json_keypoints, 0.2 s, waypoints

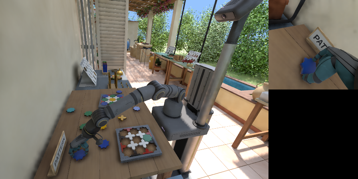R 675 216 16, 0 0 -100, 100 4 0, 28, tips 13 11 104, 13 67 105, 5 37 61. Base. Camera 555 651 561, -25 -87 -43, -97 25 7
{"arm": {"points": [675.3, 216.1, 135.8, 651.2, 214.7, 15.8, 699.3, 216.6, 15.8], "thumb": [13.0, 11.2, 104.3], "index": [12.8, 67.1, 105.3], "middle": [5.4, 36.8, 60.6]}, "base": [0.0, 0.0, 0.000]}

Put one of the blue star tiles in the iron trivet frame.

{"arm": {"points": [670.0, 217.3, 154.0, 653.4, 216.0, 34.0, 686.4, 217.6, 34.0], "thumb": [13.0, 20.0, 103.3], "index": [13.8, 58.3, 104.5], "middle": [5.4, 36.7, 57.7]}}
